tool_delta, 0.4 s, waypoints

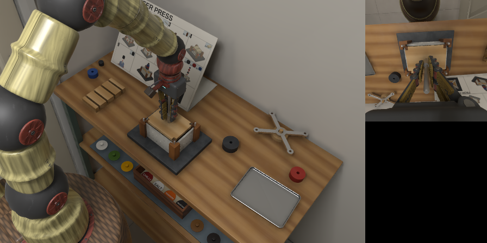R -13 940 781, 0 100 0, -74 0 67, 14. Base. Camera 1081, 2 78 62, 100 -3 0

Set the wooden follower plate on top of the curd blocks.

R500499510500500500494
